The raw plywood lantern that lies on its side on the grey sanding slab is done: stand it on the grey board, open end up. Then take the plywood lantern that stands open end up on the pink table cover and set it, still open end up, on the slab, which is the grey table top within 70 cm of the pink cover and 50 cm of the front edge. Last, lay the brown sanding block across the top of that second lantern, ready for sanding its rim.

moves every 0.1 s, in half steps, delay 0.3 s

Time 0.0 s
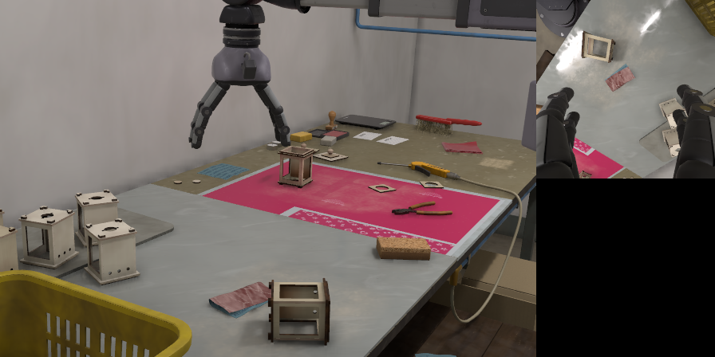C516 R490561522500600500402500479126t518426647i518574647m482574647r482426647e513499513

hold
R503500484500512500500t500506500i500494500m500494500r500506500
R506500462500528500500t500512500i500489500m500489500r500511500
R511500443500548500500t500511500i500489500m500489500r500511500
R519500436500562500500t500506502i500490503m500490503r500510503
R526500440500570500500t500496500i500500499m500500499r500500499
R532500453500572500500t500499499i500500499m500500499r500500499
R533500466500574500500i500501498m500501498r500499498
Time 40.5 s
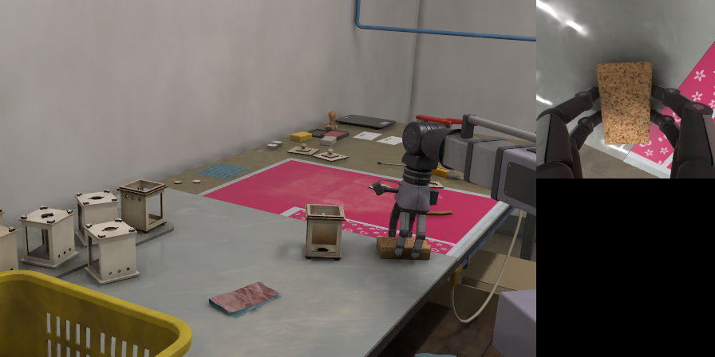C516 R580637598491600500501500600059t518462647i518538647m482538647r482463647e595576575

Rr500519496
Rm500482497
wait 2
R500496500
R500486500e500486498
R500472500e500472498
R500458500e500462498
R500446500e500454498
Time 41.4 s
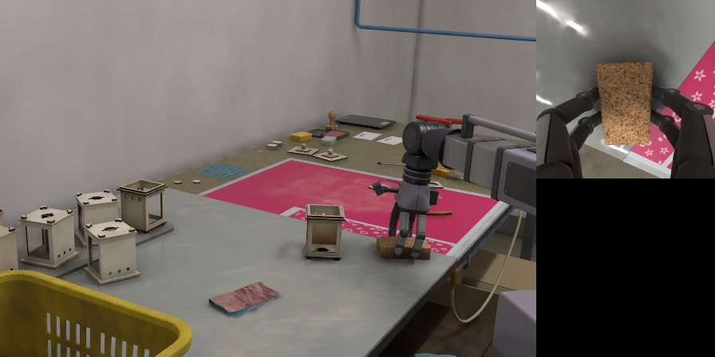C516 R580637598491600500501500600057t518464646i518537646m482537646r482464646e595575575

R500440500e502454498
R500440500e502456498
R500444500e500456498
R500442500e500454498
R500442500e500454498
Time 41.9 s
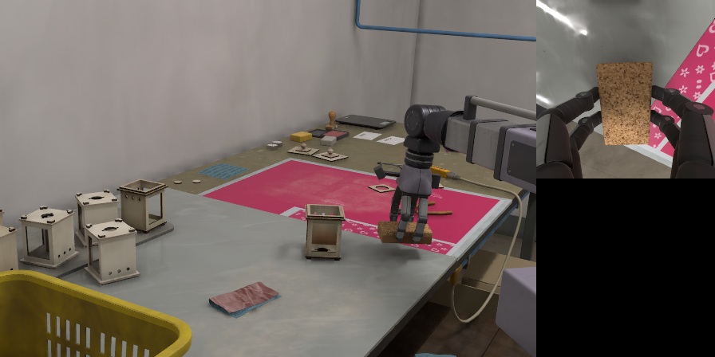C516 R580625598490600500501500600057t518464646i518537646m482537646r482464646e596563575

R500442500e500456498
R500442500e500454498
R500448500e498456498
R500458500e498458500
R500476500e498476498
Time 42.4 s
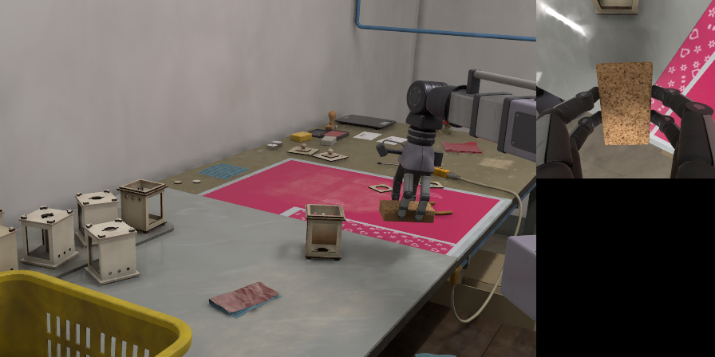C516 R580613598490600500501500600057t518464646i518537646m482537646r482464646e596551575

hold
hold
R500500500
hold
hold
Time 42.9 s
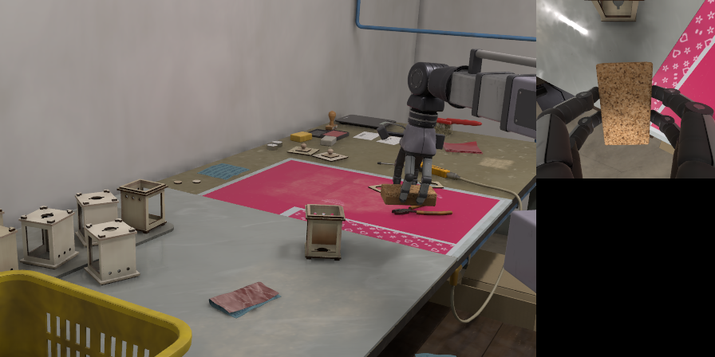C516 R580606598491600500501500600057t518464646i518537646m482537646r482464646e595545575

R484500501
R456500503500502500500
R425500505
R403500505500502500500
R392500501500502500500
R388500498500502500500
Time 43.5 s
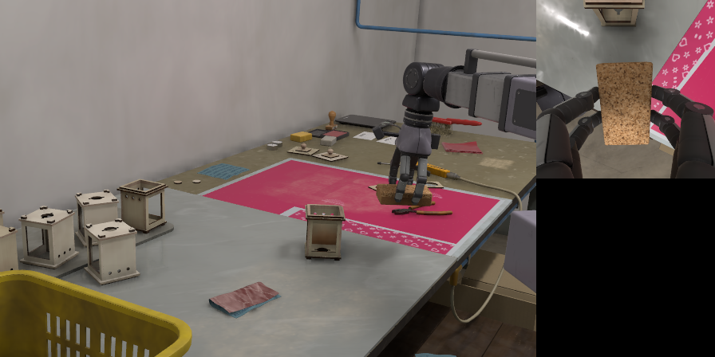C516 R574606599491600500502500600057t518464646i518537646m482537646r482464646e588545576

R395500493500502500500
R406500491
R424500491500502502500
R445500491
R469500494
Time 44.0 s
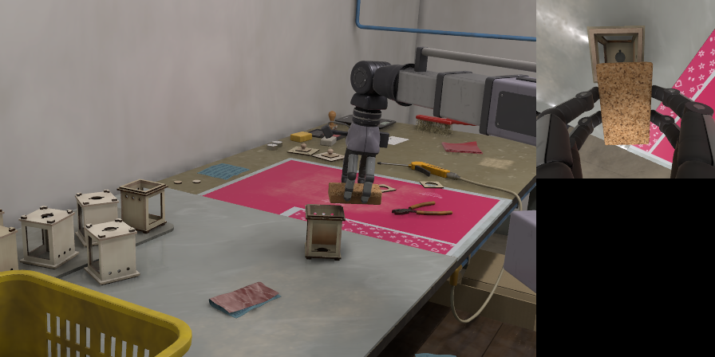C516 R545606598492600500504500600057t518464646i518537646m482537646r482464646e563545577

R486500497
hold
hold
hold
R502506500e500506498
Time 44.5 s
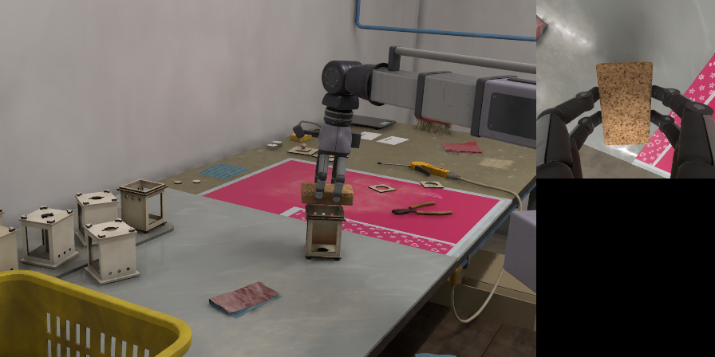C516 R535606596491600500505500600057t518464646i518537646m482537646r482464646e556545576

R502518500e500518498
R500530500e500530500
R500530500e500530500
R500518500e498518500
hold
hold
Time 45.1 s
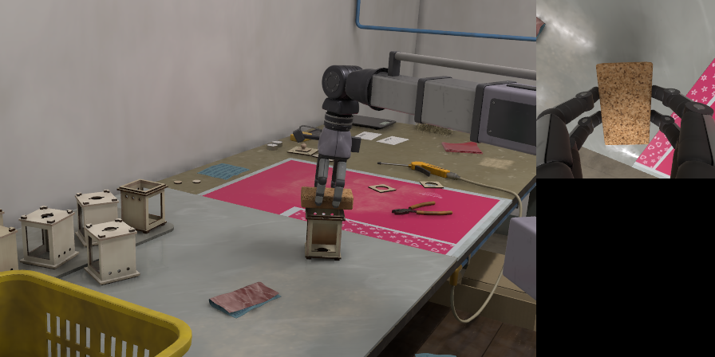C516 R535610596491600500505500600057t518464646i518537646m482537646r482464646e556550576

Rt500509499i500485498m500485498r500516497
Rt500504499i500494499m500494499r500507499
Rt500499500i500501500m500501500r500499500
Rt500499500i500501500
Rt500498500i500501500m500501500r500498500
Rt500498500i500502500m500502500r500498500
Rt500496500i500504500m500504500r500495500
Rt500491500i500510500m500510500r500490500
Rt500486500i500514500m500514500r500486500
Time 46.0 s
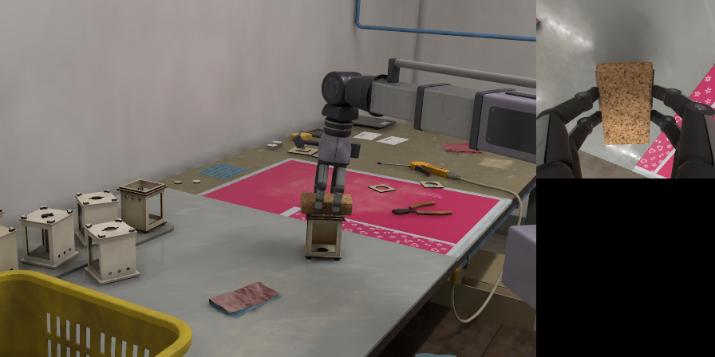C516 R535612596491600500505500600062t518461646i518539646m482539646r482461646e556550576

hold
Rr500493500
hold
hold
hold
hold
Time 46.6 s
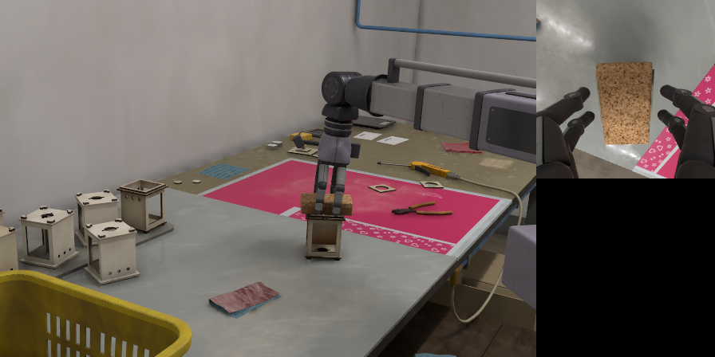C516 R535612596491600500505500600091t518446646i518553646m482553646r482446647e556550576

hold
R500498500
R500488500e500488500
R500472500e500472500
R500456500e500460500
R500446500e500454498
R500440500e502454498
R500442500e502454498
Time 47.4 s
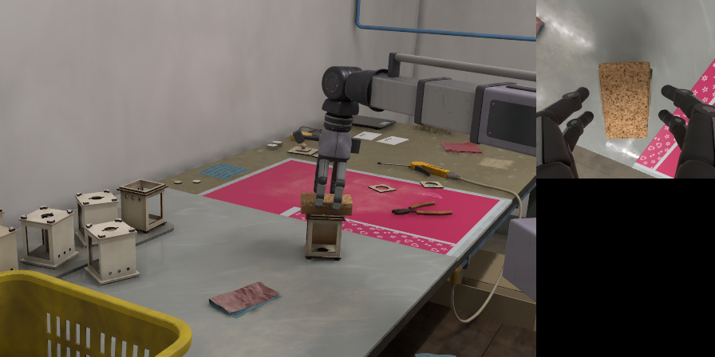C516 R535606596491600500505500600091t518446646i518553646m482554646r482446647e556545576

R500442500e500456498
R500442500e500454500
R500442500e500454500
R500448500e498454500
R500462500e496462499
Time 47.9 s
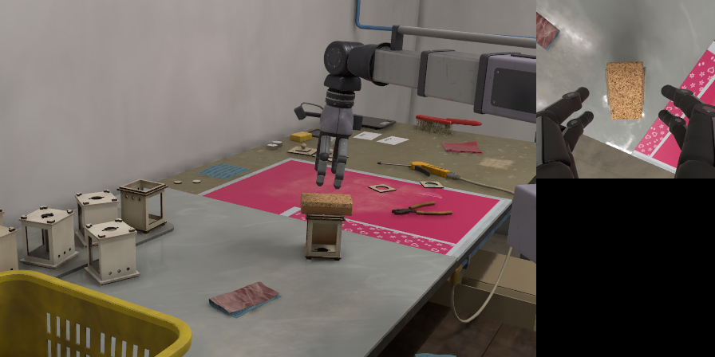C516 R535594596490600500505500600091t518446646i518553646m482554646r482446647e556533576

hold
hold
hold
hold
hold
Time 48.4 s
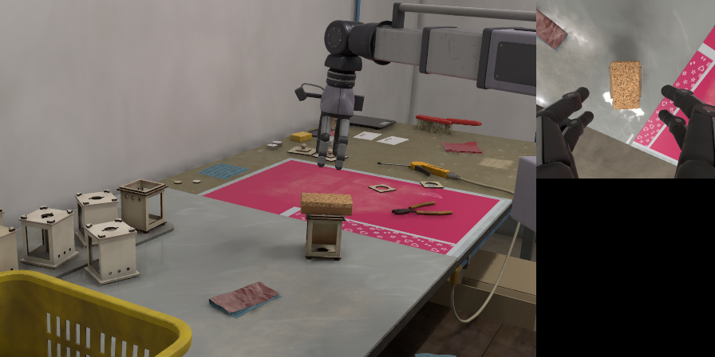C516 R535587596491600500505500600091t518446646i518553646m482554646r482446647e556525576

hold
hold
hold
hold
hold
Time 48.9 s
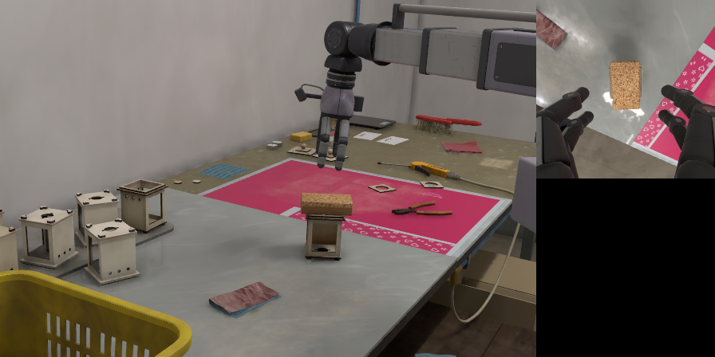C516 R535587596491600500505500600091t518446646i518553646m482554646r482446647e556525576

hold
hold
hold
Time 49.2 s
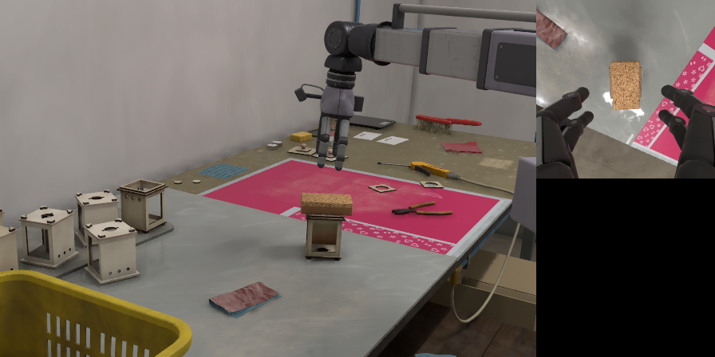C516 R535587596491600500505500600091t518446646i518553646m482554646r482446647e556525576

hold
hold
hold
hold
hold
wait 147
done
